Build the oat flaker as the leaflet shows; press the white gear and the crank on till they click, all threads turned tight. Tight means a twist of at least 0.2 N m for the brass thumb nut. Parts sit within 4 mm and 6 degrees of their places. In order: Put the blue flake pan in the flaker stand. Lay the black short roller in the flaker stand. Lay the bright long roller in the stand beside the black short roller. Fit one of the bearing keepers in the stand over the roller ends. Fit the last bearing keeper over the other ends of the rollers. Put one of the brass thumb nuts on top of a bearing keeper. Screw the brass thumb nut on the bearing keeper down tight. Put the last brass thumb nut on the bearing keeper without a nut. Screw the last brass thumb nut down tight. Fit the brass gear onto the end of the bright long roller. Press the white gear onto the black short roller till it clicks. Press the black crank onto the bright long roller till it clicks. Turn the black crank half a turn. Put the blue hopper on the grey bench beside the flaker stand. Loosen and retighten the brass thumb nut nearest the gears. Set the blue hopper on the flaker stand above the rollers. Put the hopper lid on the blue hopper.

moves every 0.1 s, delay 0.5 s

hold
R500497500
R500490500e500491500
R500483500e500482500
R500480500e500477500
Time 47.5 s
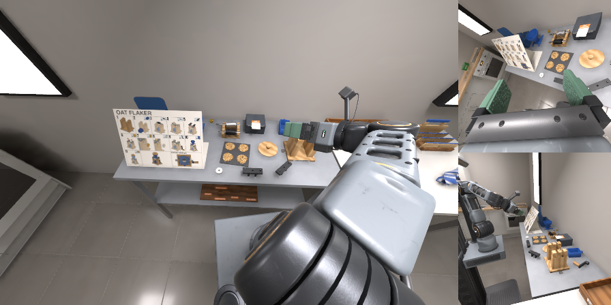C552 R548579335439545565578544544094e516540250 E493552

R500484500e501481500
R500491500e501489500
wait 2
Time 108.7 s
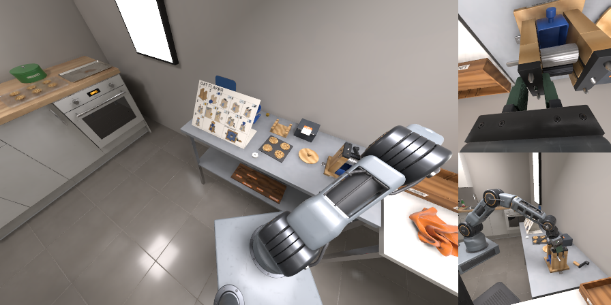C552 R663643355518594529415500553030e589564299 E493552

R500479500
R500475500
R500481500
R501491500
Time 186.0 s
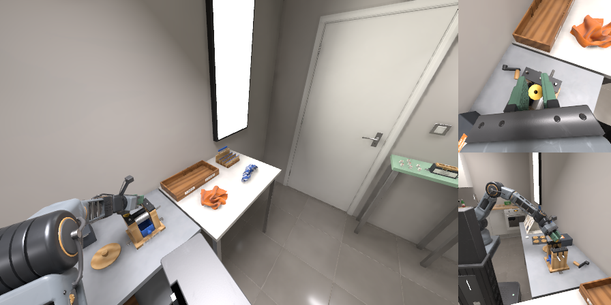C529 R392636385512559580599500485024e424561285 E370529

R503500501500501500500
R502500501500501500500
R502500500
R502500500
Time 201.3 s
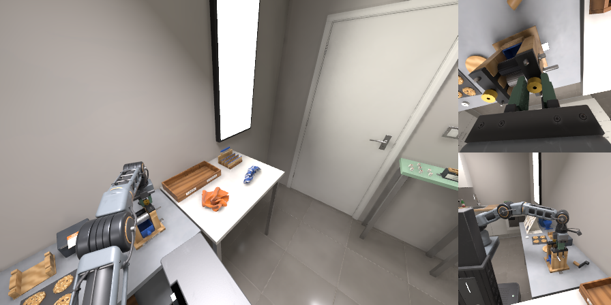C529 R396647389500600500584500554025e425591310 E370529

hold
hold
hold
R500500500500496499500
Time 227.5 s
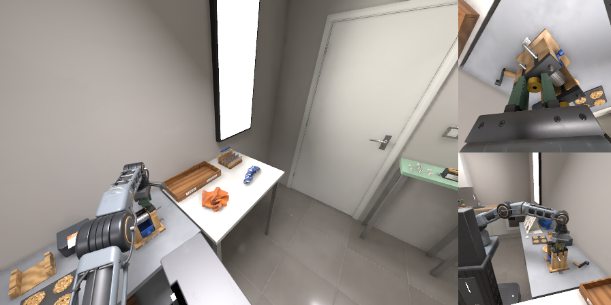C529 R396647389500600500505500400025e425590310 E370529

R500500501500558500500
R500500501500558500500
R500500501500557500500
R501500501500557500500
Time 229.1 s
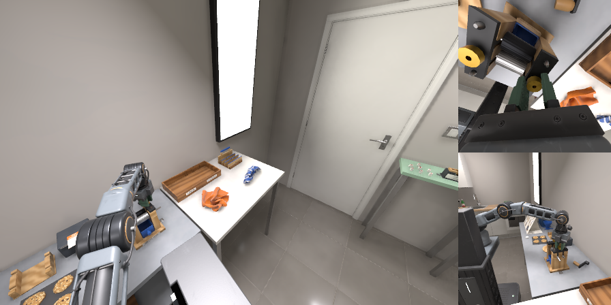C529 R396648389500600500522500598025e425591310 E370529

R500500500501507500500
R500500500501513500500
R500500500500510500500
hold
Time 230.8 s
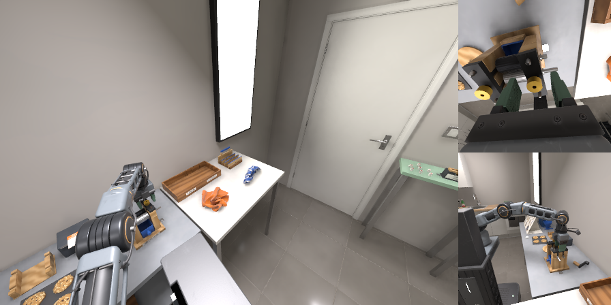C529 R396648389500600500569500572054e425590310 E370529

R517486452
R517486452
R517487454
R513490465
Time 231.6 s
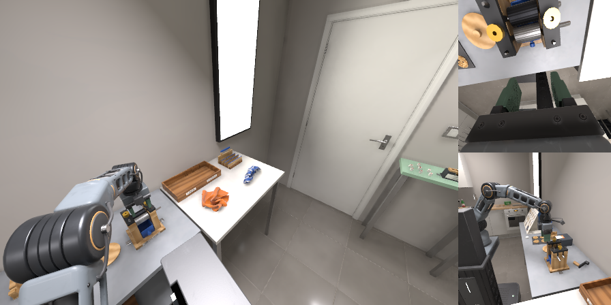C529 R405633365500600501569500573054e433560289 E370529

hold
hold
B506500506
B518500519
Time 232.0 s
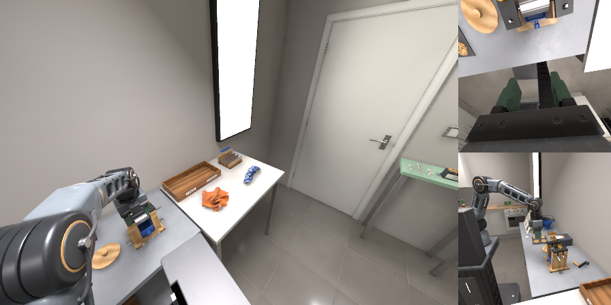C529 R409630354500600500569500573054e436553279 E370529

R497500499 B534501535
B547502548
B554503555
R499499498 B555503555
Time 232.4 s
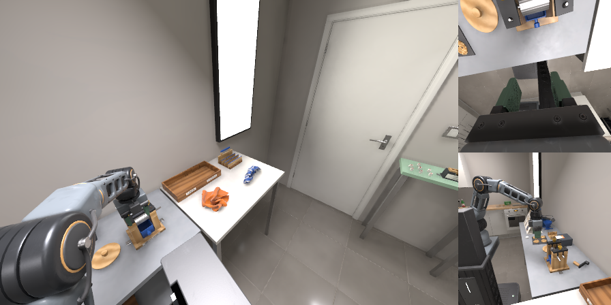C529 R409630354500600500569500573054e436553279 E370529

B552503551
B543502541
B528501526
B512500509
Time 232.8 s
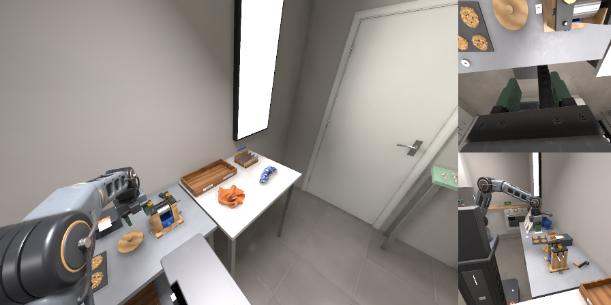C529 R409630354500600500569500573054e437553279 E370529

R504501503
hold
R500500500
hold
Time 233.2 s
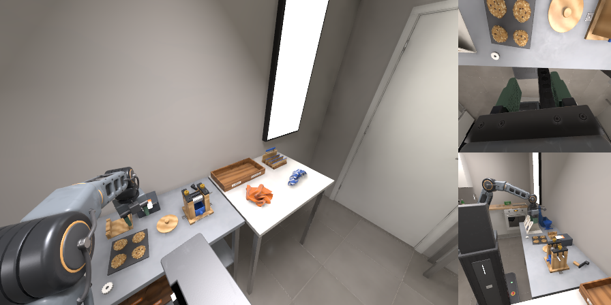C529 R409630354501600500569499573054e437553280 E370529

hold
hold
B501500499
B506500498
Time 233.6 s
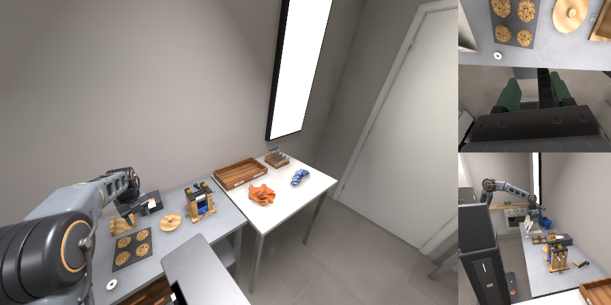C529 R409630354500600500569500573054e436553279 E370529

B512500496
B519500493
B525500490
B531500488
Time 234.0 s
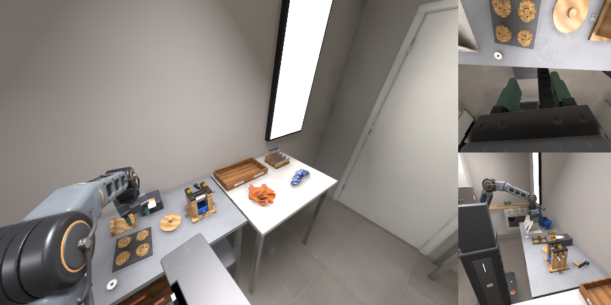C529 R409630354500600500569500573054e436553279 E370529

B537499486
B543499484
B548499484
B553499484
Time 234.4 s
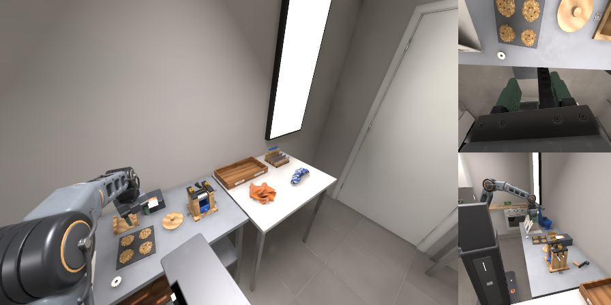C529 R409630354500600500569500573054e436553279 E370529

B557499482
B562499480
B565499479
R500500500 B567499477
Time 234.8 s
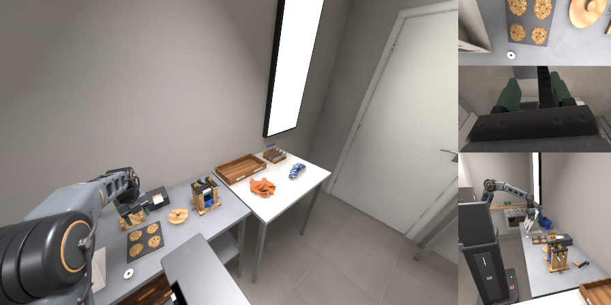C529 R409630354500600500569500573054e436553279 E370529

B570498476
B571498476
B573498477
B575498477
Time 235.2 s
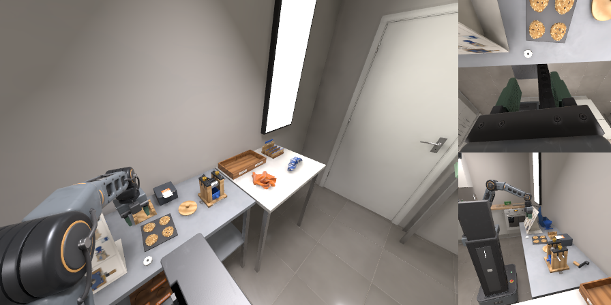C529 R409630354500600500569500573054e436553279 E370529

B574498476
B574498476
B573498477
B571498477
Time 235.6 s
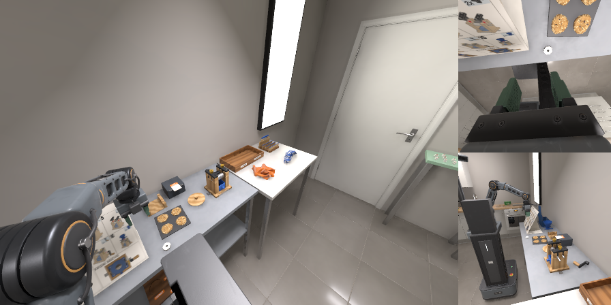C529 R409630354500600500569500573054e436553279 E370529

B570498477
B567499478
B563499480
B560499481
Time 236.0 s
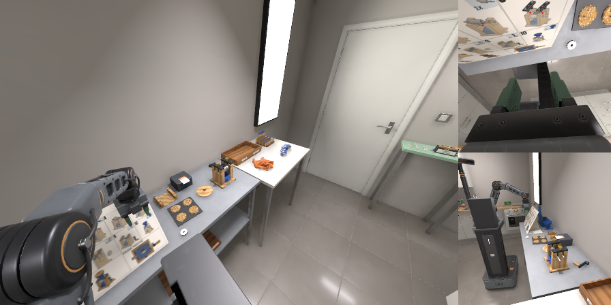C529 R409630354500600500569500573054e436553279 E370529

B555499481
B551499483
B546499484
B540499487
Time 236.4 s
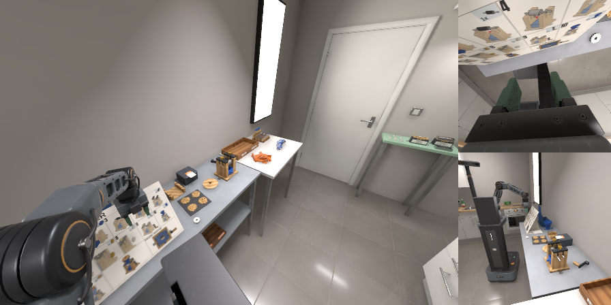C529 R409630354500600500569500573054e436553279 E370529

B535499489
B529499492
B523500494
B516500496
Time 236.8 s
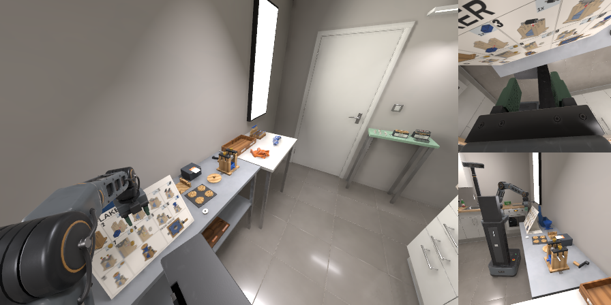C529 R409630354500600500569500573054e437553279 E370529

B510500496
hold
hold
R500497500500497499500 B500500500
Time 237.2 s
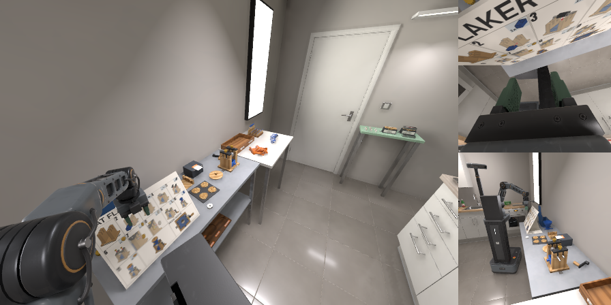C529 R409630354500600500569500573054e438553280 E370529

R501481499499484496500
R500464497498469492500
R497459490498461490500
R493466481497460489500
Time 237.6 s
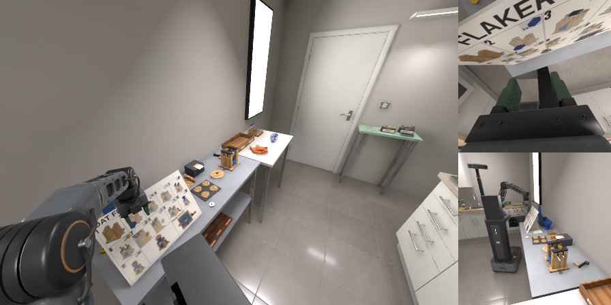C529 R409630354500600500569500573054e436553279 E370529

R488479470496461489500
R485491463495461488500
R481497461494461488500
R476499463493461488500
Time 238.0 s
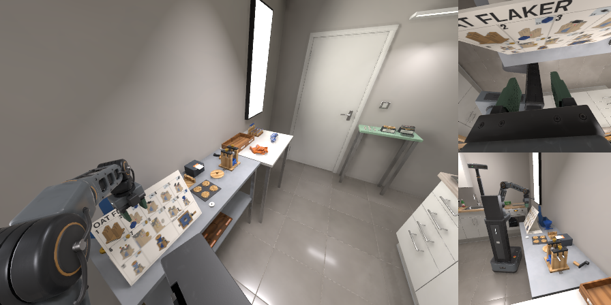C529 R408618352510599500536496593054e435552276 E370529

R470500471492462488500
R464500481491463488500
R458500493490463487500
R457500504490463487500
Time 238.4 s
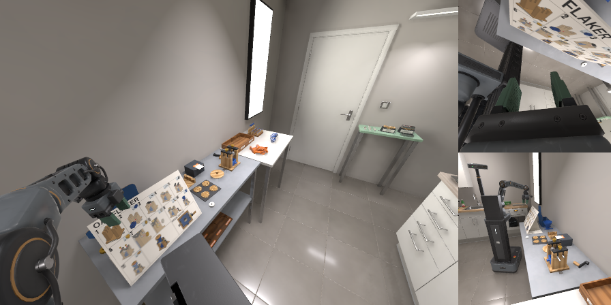C529 R402612337526596504478502597054e434548266 E370529

R456500512490463487500
R457499515490463486500
R457500516489464485500
R457501516488464484500
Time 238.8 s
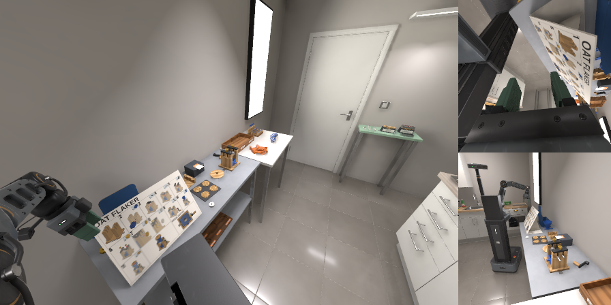C529 R387612329540591511431521570054e426550266 E370529

R457505517488464483500
R459509516489465483500
R463518514488465482500
R469527512488465481500
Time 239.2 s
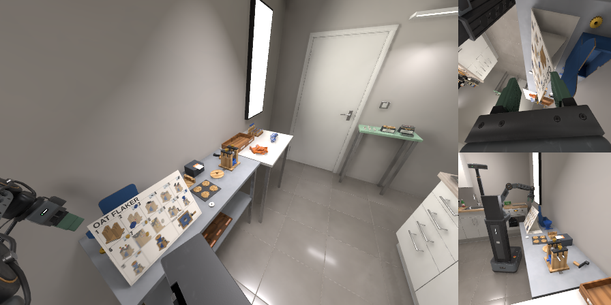C529 R369611334549584522413545520054e410560273 E370529

R478536510488466479500
R486540507488467479500
R492543504488467478500
R496543502488467477500
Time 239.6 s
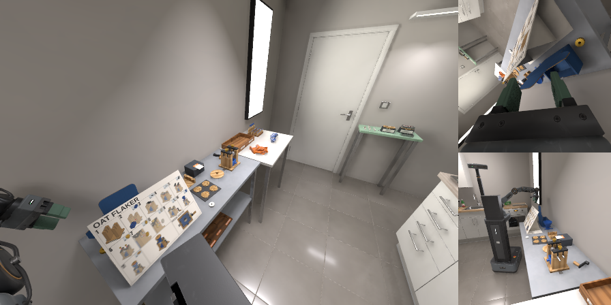C529 R351615341555576535431565467054e395578278 E370529

R499544501488469476500
R500544502488470475500
R501545501489470475500
R503545501490470474500
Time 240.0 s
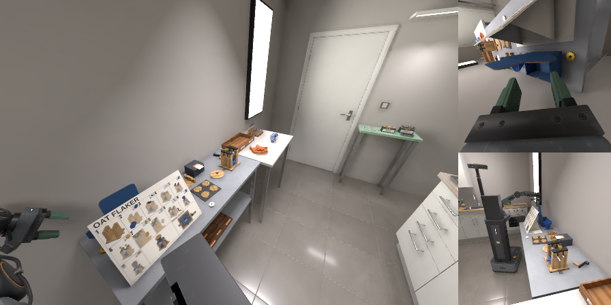C529 R344632344556566550479570432054e388588278 E370529

R504545501490471473500
R503545502491472472500
R502545502492474472500
R501541501494476474500
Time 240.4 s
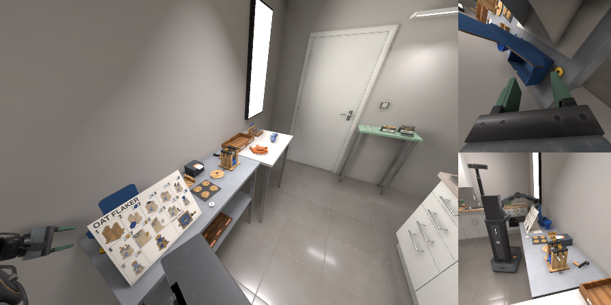C529 R344651345552555565537554424054e386591276 E370529

R500529501496483482500
R499517500497490490500
R499507500499496496500
R500502500
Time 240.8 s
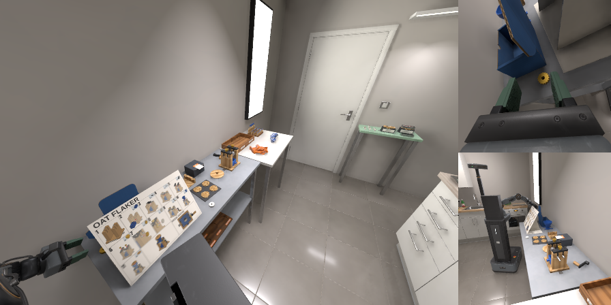C529 R345671346543545578581519444054e383598277 E370529

R500500500500500500500
hold
hold
R505507512500508500500
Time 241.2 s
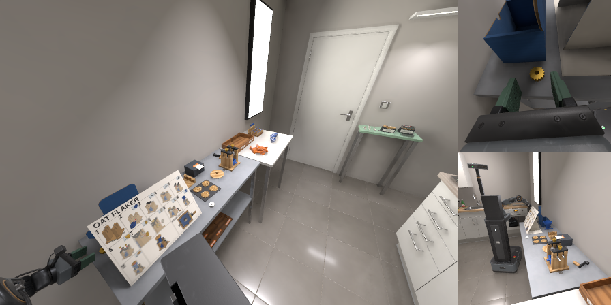C529 R345679346537541583591500459054e382602277 E370529

R511515523500515500500
R514518527500513499500
R514513523500507500500
R511508515
R505504508
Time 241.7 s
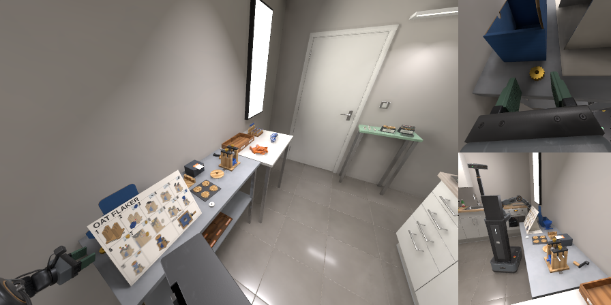C529 R345679346537541583591500459054e382602277 E370529

R502502504
hold
hold
hold
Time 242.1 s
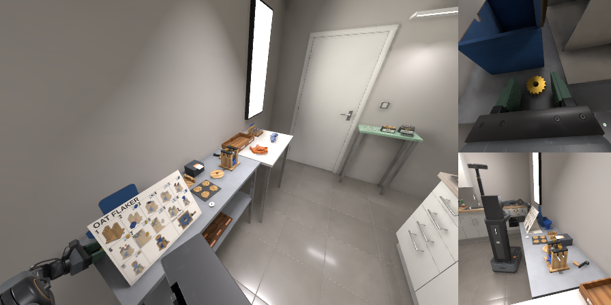C529 R350686356551541576583500444054e383616283 E370529

R501502501500500499460
R501502501500500499460
R501502501499500499460
hold
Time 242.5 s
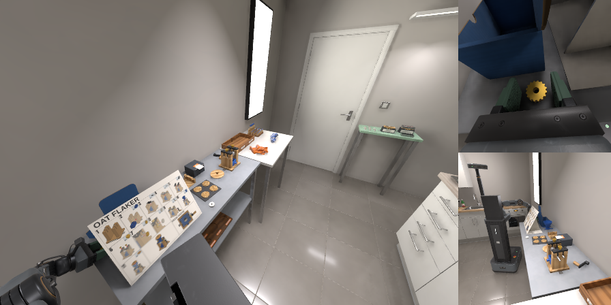C529 R351686358550541576583500445054e384617285 E370529

R502502500500501500460
R503502499500501500460
hold
hold
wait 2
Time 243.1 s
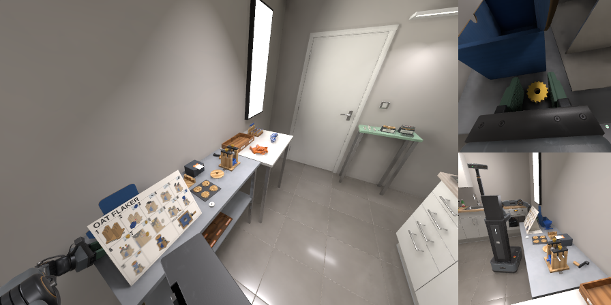C529 R351686359550541576583500445041e384617284 E370529

R494492490
R489482481
R493475475
R505477474
R519476473
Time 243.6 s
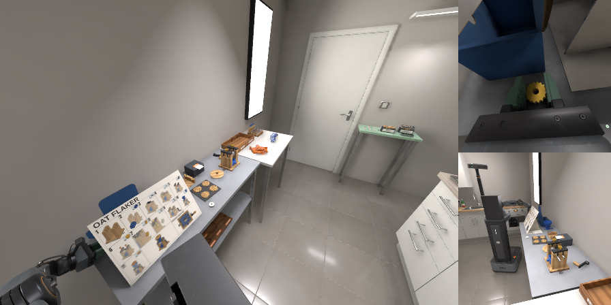C529 R351686359551541576583501444033e384617285 E370529

R531476470
R538476468
R539476468
R538476468500505503500
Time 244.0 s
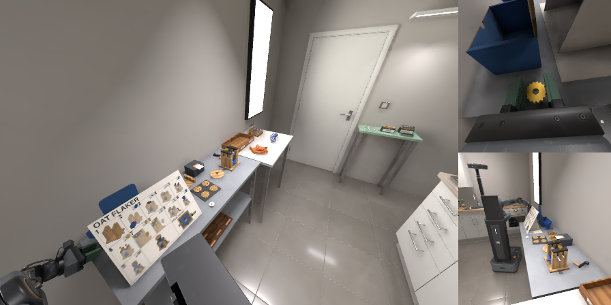C529 R350678349551541576583500444033e382606280 E370529

R535477470501510507500
R528483477502518513500
R519489484503525518500
R512493490505529520500
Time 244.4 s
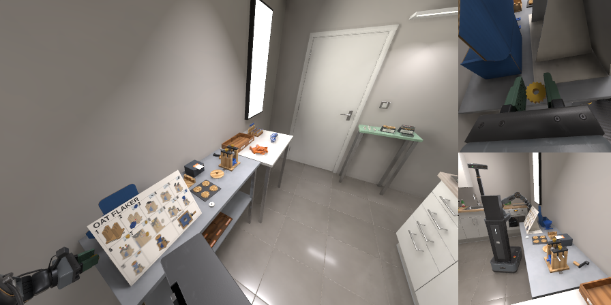C529 R364668336550541576583501445033e388584274 E370529

R510494491506530521500
R509495491506530520500
R508495491506531518500
R508495491507532516500
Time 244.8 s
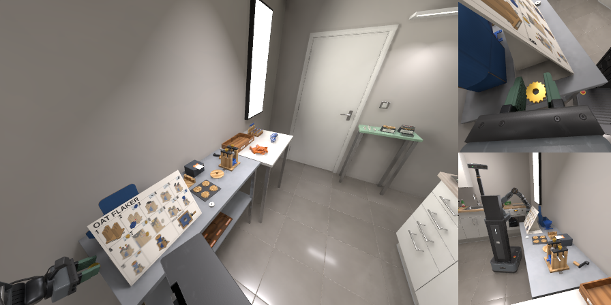C529 R376661326559549565567516427033e395572270 E370529

R508495491507533515500
R507494491507534514500
R507494492508534513500
R507493491508535511500
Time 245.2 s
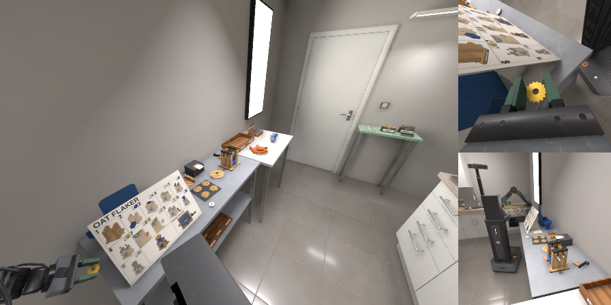C529 R379659322566561544528535411033e398569271 E370529

R507493491507536509500
R506493492507537508500
R506493492507537507500
R506493491506537505500
